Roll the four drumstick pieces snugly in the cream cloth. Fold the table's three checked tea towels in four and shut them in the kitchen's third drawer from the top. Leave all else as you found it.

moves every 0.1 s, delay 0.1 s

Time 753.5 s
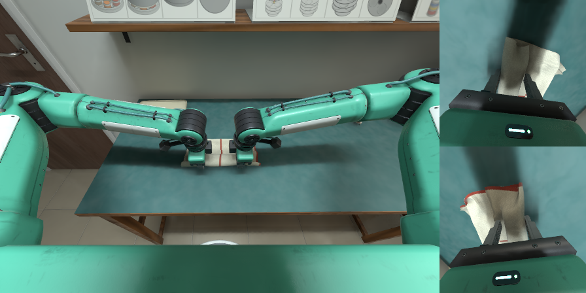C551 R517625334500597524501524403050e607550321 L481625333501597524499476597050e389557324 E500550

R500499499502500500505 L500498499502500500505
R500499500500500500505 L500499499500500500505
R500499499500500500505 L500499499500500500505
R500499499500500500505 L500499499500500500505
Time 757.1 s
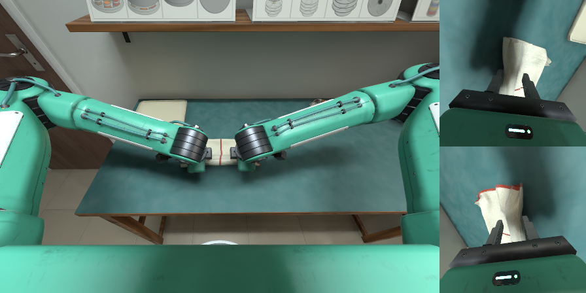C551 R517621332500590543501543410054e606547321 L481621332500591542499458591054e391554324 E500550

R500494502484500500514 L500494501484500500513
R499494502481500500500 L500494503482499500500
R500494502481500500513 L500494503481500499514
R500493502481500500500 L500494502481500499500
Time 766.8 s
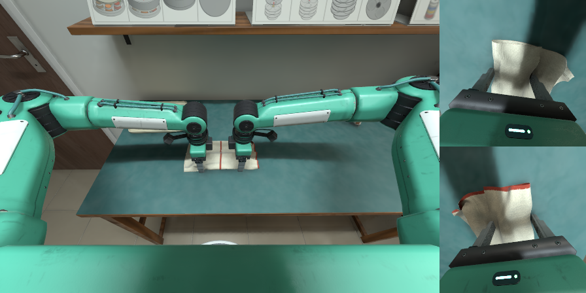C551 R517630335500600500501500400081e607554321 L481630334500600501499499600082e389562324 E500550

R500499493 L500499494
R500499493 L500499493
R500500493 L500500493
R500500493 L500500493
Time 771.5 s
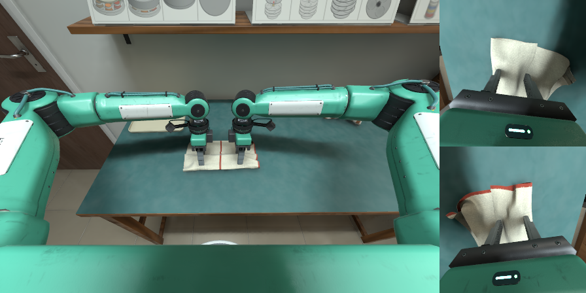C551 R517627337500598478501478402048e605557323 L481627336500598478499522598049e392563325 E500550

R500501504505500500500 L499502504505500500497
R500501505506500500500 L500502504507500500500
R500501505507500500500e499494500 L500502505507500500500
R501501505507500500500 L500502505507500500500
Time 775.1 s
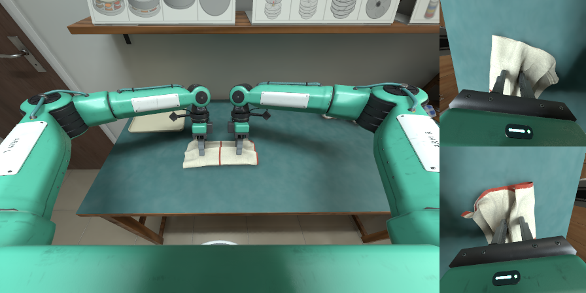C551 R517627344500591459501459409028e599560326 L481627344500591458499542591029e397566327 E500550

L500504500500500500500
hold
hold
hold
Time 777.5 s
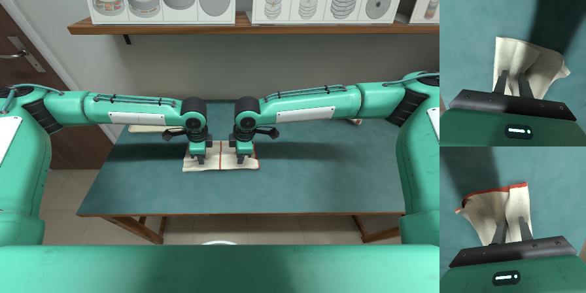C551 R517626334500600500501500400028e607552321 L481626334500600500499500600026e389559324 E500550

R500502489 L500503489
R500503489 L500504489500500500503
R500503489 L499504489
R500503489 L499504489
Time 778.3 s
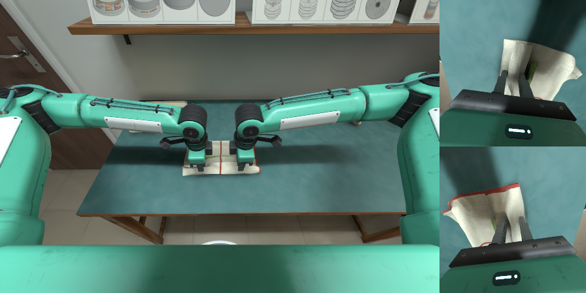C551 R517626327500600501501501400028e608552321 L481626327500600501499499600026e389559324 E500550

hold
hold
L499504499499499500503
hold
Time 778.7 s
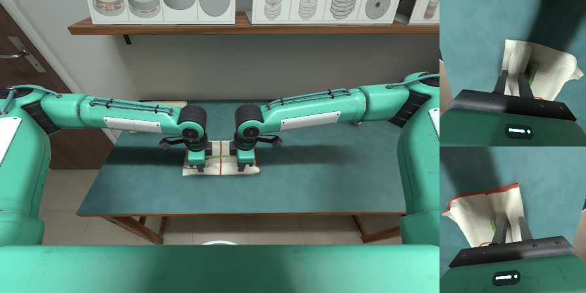C551 R517626327500600501501501400028e608552321 L481626326501600501499499600029e388559324 E500550

hold
L499504499499500501497
hold
L499504499499500500500
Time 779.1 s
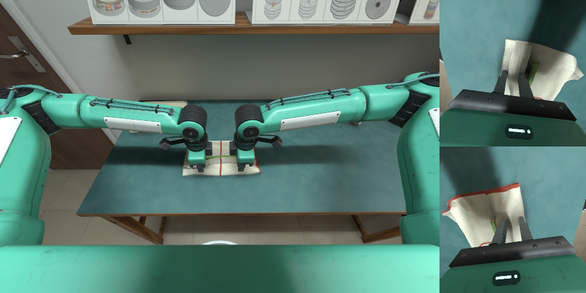C551 R517626327500600501501501400027e608552321 L481626326500600501499499600026e389559324 E500550

hold
hold
R500503501499500500504 L499504500499500500506
R500503502499500500508 L499504501499500500510
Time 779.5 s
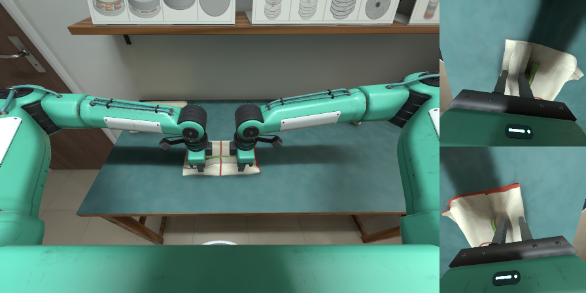C551 R517626327500600501501501400032e608552321 L481626327500600501499499600032e389559324 E500550

R500503502 L499504502
R500503502500500500504 L499504502499500500504
R500503502 L499504502
R500502501499500500503 L499504502499500501503
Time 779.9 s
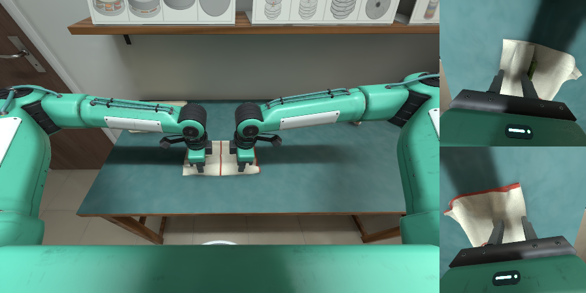C551 R517626328500600502501502400039e608552321 L481626328501600501499499600039e388559324 E500550

R500502501 L499504502
R500502502499500500503 L499503502500500500504
R500502502 L499503501
R500502502 L499503502
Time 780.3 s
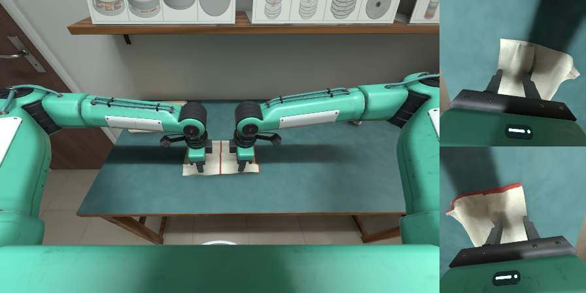C551 R517626329500600501501501400046e608552321 L481626329500600501499499600046e389559324 E500550

R500502504e497498501 L499503504
R500501506e497498501 L499503506
R500502507 L500503508
R500502508 L500503508
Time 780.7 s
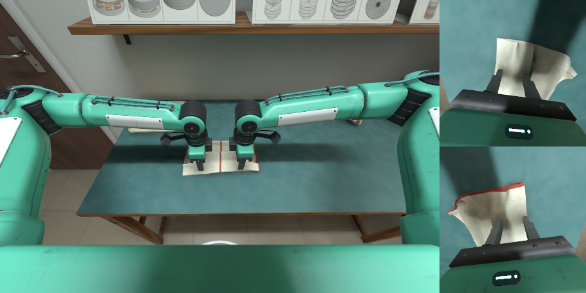C551 R517626332500600500501500400046e608551321 L481626331500600500499500600047e389559324 E500550

R500501507 L500503508500500500497
R500502507 L500503508500500500496
R500502508 L500503508
R500501507 L500503507501499500503e501499501
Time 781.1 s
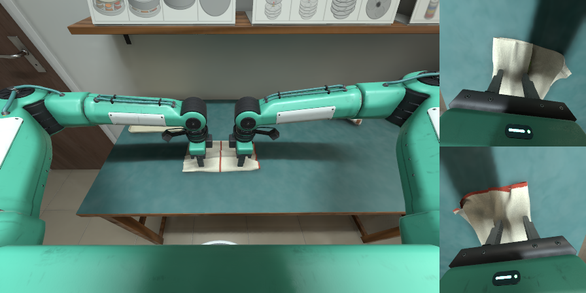C551 R517626335500600500501500400046e607552321 L481626335500600499499501600042e389559324 E500550

R500501504 L500503504
L500503501
hold
hold
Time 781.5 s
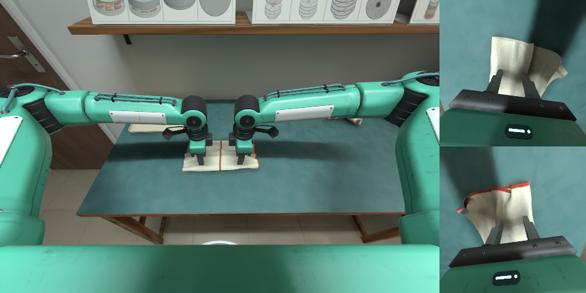C551 R517626336500600500501500400046e607552321 L481626336500600500499500600046e389559324 E500550

hold
hold
R501501500501500500506 L500502500501500500506
R501499501 L500500501
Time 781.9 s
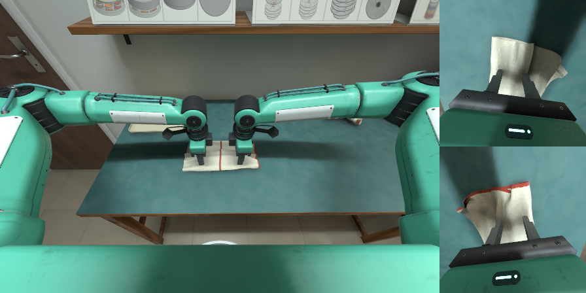C551 R517626336500600500501500400051e607552321 L481626336500600500499500600046e389559324 E500550

R500497503500500500508 L500498502500500500512
R500495503 L500496503
R500493503501499500506 L500494504501500500518
R500493503 L500493503
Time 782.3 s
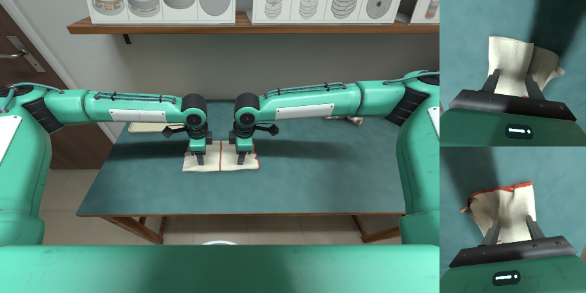C551 R517624338500600500501500400065e607551321 L481625337500600500499500600064e390558324 E500550

R500493503500500500506 L500493503500500500506
R500493504 L500493504500500500500
R499494503500500500510 L500494503500500500510
R499495500 L500495499
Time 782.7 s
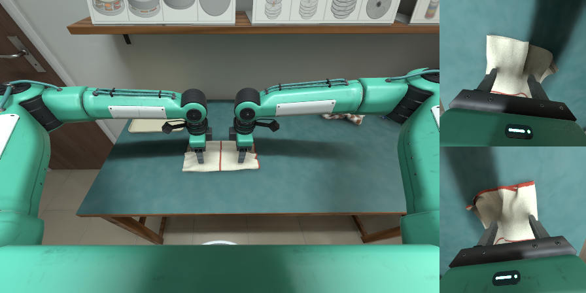C551 R517622339500600500501500400081e607550321 L481622339500600500499500600080e390557324 E500550

R500497496501500500510 L500497495500500500510
R501498494 L500498494
R500499494500500500510 L500499494500500500510
R500498495 L500498494
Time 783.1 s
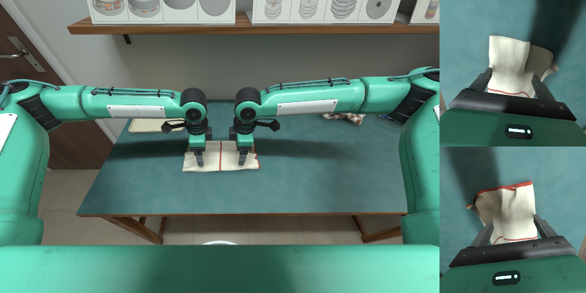C551 R517621338500600501501501400101e607549321 L481621337500600500499500600100e389556324 E500550

R500499495 L500498494
R500499496
hold
hold
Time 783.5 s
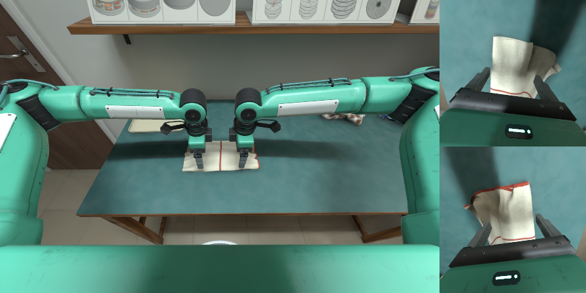C551 R517621337500600501501501400101e607549320 L481621336500600500499500600100e389556324 E500550

hold
R500502495500500500496 L500502495500500500496
R500504491 L500505491
R500505490 L500506490500500500496
R500505490 L500505490500500500496
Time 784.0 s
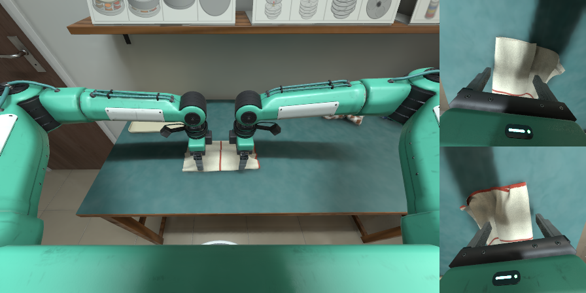C551 R517622334500600501501501400101e608550320 L481623334500600500499500600093e389557324 E500550

R500505489 L500505490501500500496
R500505490500500500496 L500505491501500500496
R500505494e497501501 L500505494500500500497
R500505497500500500496 L500505497
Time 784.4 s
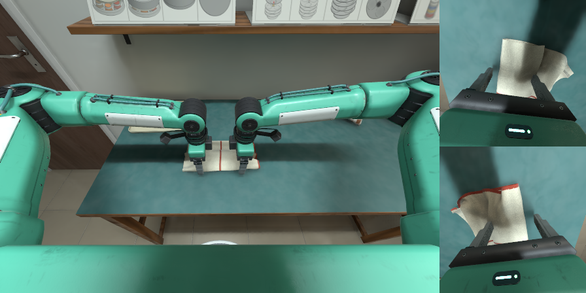C551 R517625331500600501501501400093e608551321 L481625331500600501499499600086e389559324 E500550

R500505499 L500505499
R501505499 L501505499
R501505499 L500506498
R501507499 L500508498
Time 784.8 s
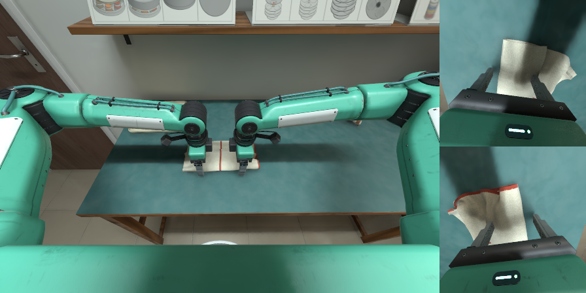C551 R517626331499600501501501400088e608552321 L481626331500600502499498600086e389559324 E500550

R501509499 L500510499
R500510498498500499496 L500511498498500500496e502503501
R501510497 L500511496
R501510494497500499496 L500511493496501500496
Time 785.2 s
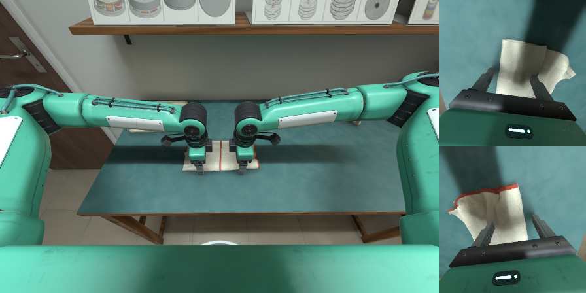C551 R517626332500600504501504400085e607552322 L481626331500600505498495600083e389558325 E500550

R501509491 L500511492
R501509492495500500496 L501511492495501500496
R502508493 L501509494495500500500
R500499503500500500500 L500501501499500500500
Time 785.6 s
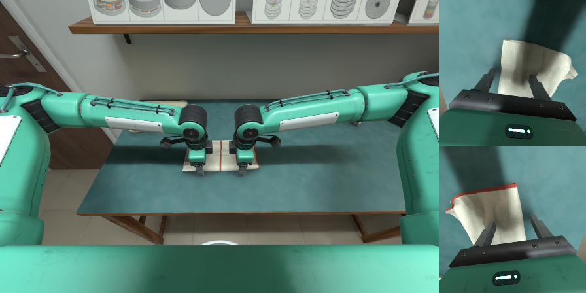C551 R516626330499600505502505400079e608552322 L481626330500600505498495600076e389558325 E500550

hold
hold
hold
R500500498
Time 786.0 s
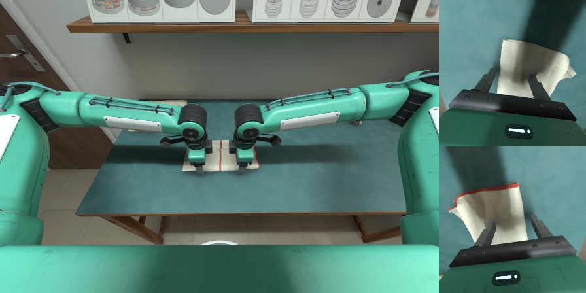C551 R516626330499600507502507400079e608551321 L481626330500600506498494600076e389557324 E500550

hold
hold
R500498499499501500497 L500500499
R501495499498501500500 L500497500
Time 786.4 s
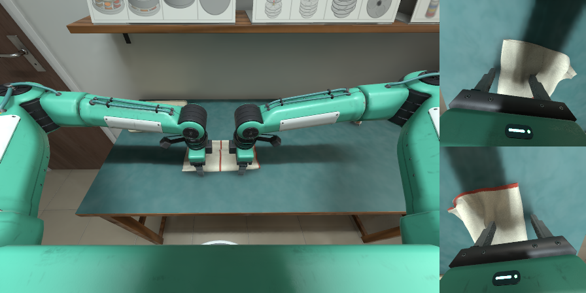C551 R516626330499600506502506400077e608551321 L481626330500600506499494600076e389557324 E500550

R501493500498501499500 L500495501
R501493501 L501495501499500500500
R501495504 L500496504
R501498507 L500498507
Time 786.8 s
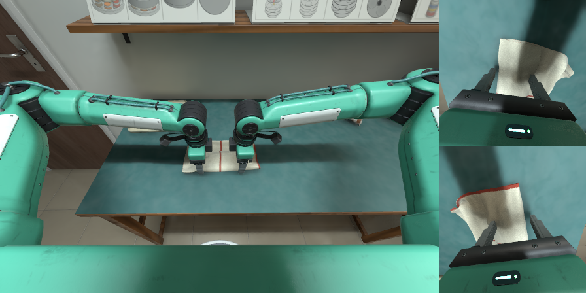C551 R517624331500600504501504400076e608550321 L481624331500600504499496600076e389557324 E500550

R500500509 L500500509
R500500510 L500500510
R500500510 L500500510
R500500509 L500500509
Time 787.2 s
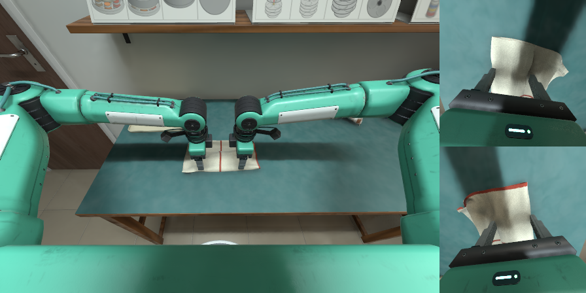C551 R517624335500600504501504400076e607550321 L481624335500600504499496600076e389557324 E500550

R499501505 L500501505
R499502501 L500502501
R500503499500500500500 L500503499
R500503499 L500504499
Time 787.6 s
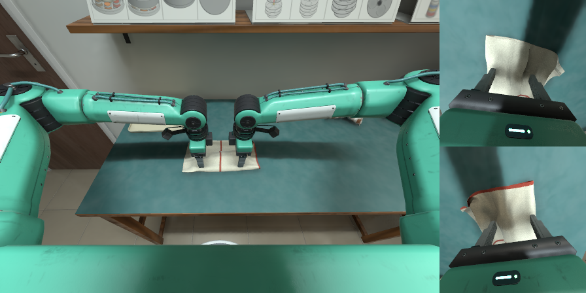C551 R517625337500600504501504400076e607551321 L481625337500600504499496600076e389557324 E500550

hold
hold
hold
R500501502 L500504501
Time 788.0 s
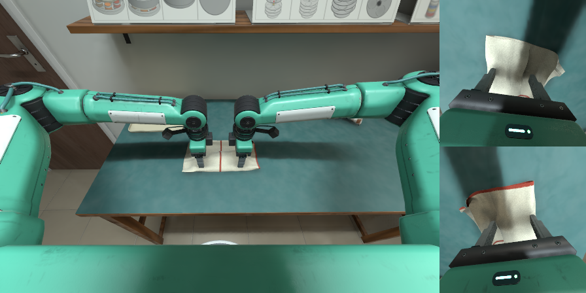C551 R517625337500600504501504400076e607551321 L481625337500600503499497600075e389558324 E500550

R500501505 L500504504
R500501506 L500504505
R500501506 L499504506
R501501506 L500504506
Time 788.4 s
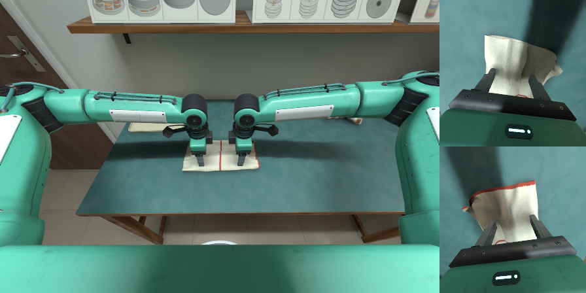C551 R517625339500600503501503400076e607552321 L481625339500600503499497600076e390558324 E500550

R501501506 L500504507
R500502506 L500504506
R500501506 L500504506
R501501506 L500504506
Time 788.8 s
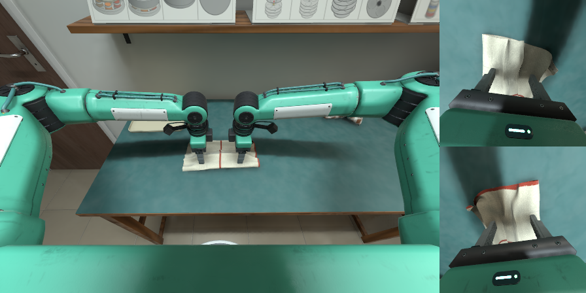C551 R517625342500600503501503400076e606552322 L481625342500600503499497600076e390558324 E500550

R501501505 L500503505
R501502503 L500503503
hold
hold
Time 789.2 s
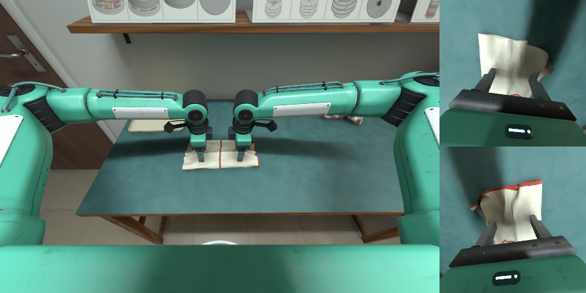C551 R517625343500600503501503400076e606552322 L481625343500600503499497600076e390558324 E500550

hold
R500498500500500500503 L500500500501500500503
R500495500500500500504e500496500 L500497500500500500504
R500492500500500500500e499493500 L500494500
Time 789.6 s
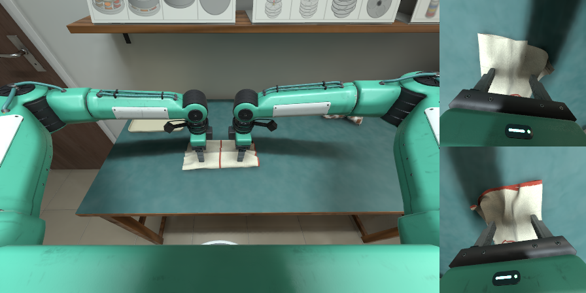C551 R517624343500600503500503400080e606551321 L481625343500600502499498600080e390558324 E500550

R500491498499500500508 L500492498500500500508
R500493494 L500493494499500500500
R500495491499500500508 L500495491499500500508
R500495490499500500500 L500496489499500500500
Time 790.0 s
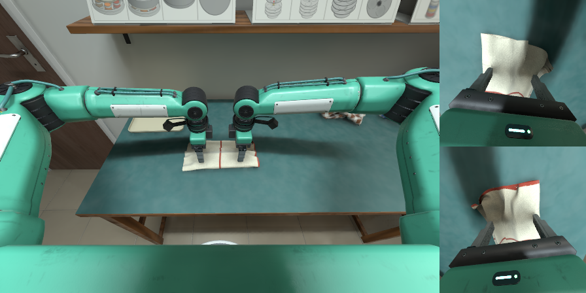C551 R517622341500600501500501400096e606550321 L481622341500600501499499600096e390557324 E500550

R500495490498500500508 L500496489499500500508e498495499
R501496489 L500496489498500500500e499496499
R501497489e500498500 L500496489498500500500
R500497493499500500500 Le498502500
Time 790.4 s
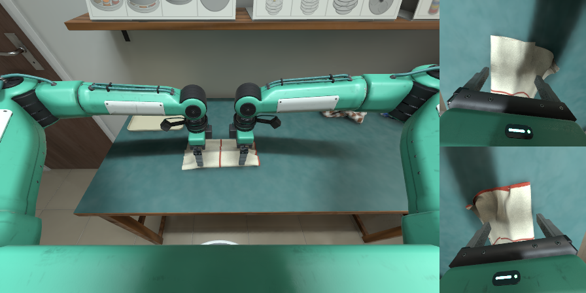C551 R517618337500600499501499400104e607548320 L481619337500600499499501600104e389553323 E500550

L500498497
hold
hold
R500502496500500500496 L501501497500500500496
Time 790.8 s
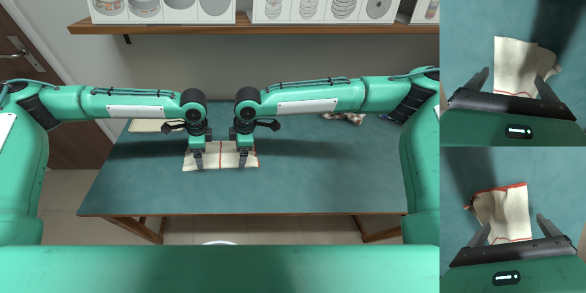C551 R517621337500600499500499400104e607549320 L481621336500600499499501600104e389556324 E500550

R500504493 L500504494
R500506492500500500496 L500506492500500500496
R500506492500500500496 L500506492
R500506491 L500506492500500500496
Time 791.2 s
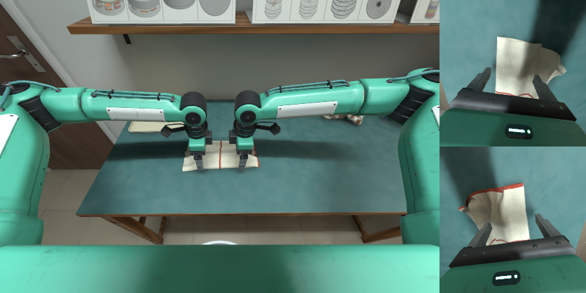C551 R517623334500600498501498400096e607550321 L481623334500600499499501600096e389557324 E500550

R500505492500500500496 L500506493
R500505495 L500506495
R500506497 L500505497
R500506498 L500505498
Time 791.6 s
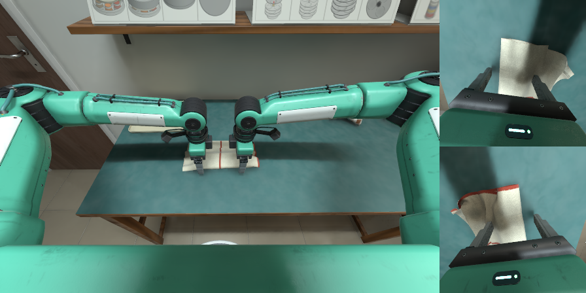C551 R517626332500600498501498400092e607552321 L481626332500600498499502600092e389559324 E500550

R500505498 L500505499
L500503499
L500501499
R500503499
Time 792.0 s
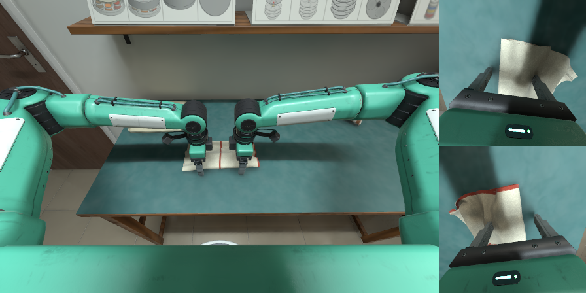C551 R517626332500600499500499400092e607552321 L481628332500600499499501600092e389560324 E500550

hold
hold
R501501498499499500500 L500498500501500500500
R501499499 L500497501502500500500
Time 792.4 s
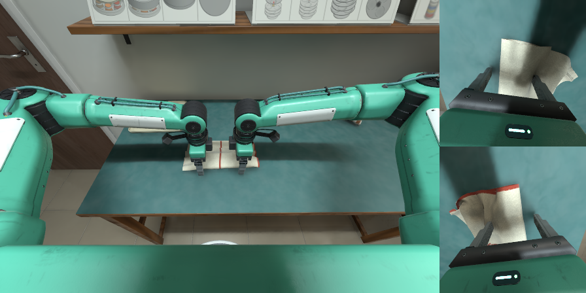C551 R517626332500600500501500400092e607552321 L481628332500600499499501600092e389560324 E500550

R500498504 L500498502
R500499509
R500503507 L500500501
R500505502 L501501500
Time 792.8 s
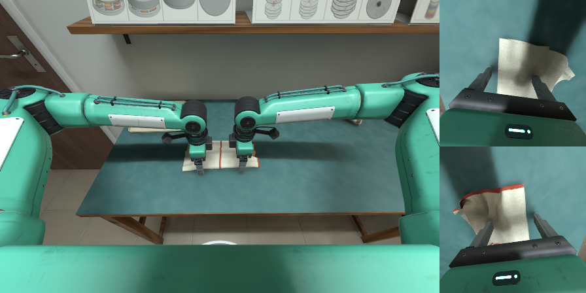C551 R517627335500600499501499400092e607553321 L481627333500600500499500600092e389559324 E500550

R500504499
hold
hold
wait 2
R500499499501500499500 L499500499
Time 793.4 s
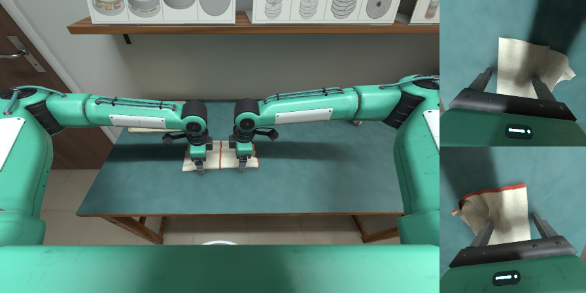C551 R517628335500600499501499400092e607553321 L481628333500600500499500600092e389560324 E500550

R500500499 L499501499
R500501499502500500500 L499502499
hold
R500500499
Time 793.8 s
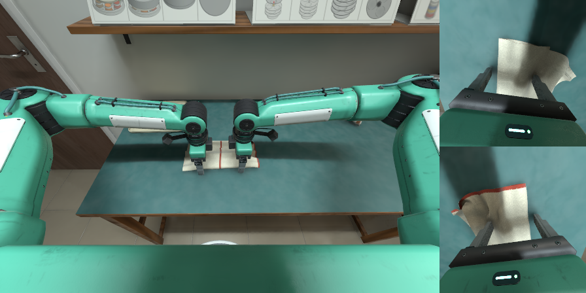C551 R517628335500600501501501400092e607553321 L481629333500600500499500600092e389560324 E500550

hold
hold
R500501500 L500501499
R500502499 L500502499
R500502499
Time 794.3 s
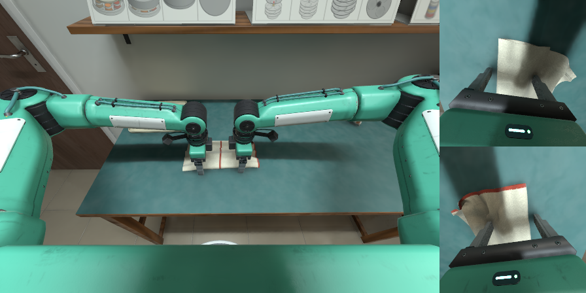C551 R517629335500600501501501400092e607554321 L481629333500600500499500600092e389560324 E500550

hold
hold
hold
R500499499500500500495 L500500499500500500496
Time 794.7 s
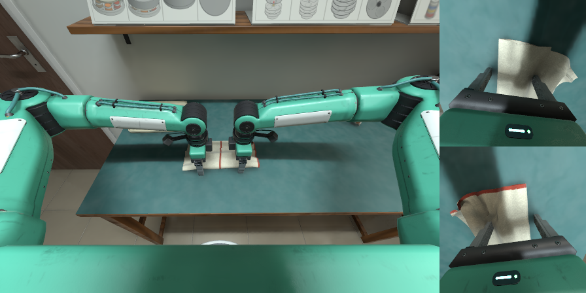C551 R517629335500600501501501400092e607554321 L481629333500600500499500600092e389561324 E500550

hold
R500499498500500500496 L500499499500500500496
R500499497
R500499497500500500496 L500499499500500500496
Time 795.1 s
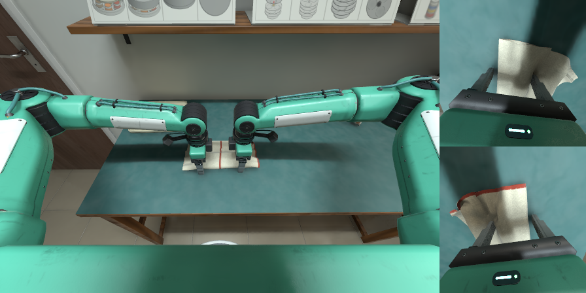C551 R517629334500600501501501400083e607554321 L481629333500600500499500600084e389561324 E500550

hold
R500499497500500500496 L500499498500500500496
hold
R500499497500500500496 L500499498500500500496
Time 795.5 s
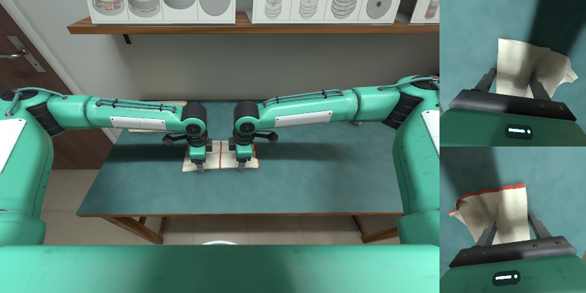C551 R517629334500600501501501400075e607554321 L481629333500600500499500600076e389561324 E500550

hold
R500499497500500500497 L500499499500500500496
hold
hold
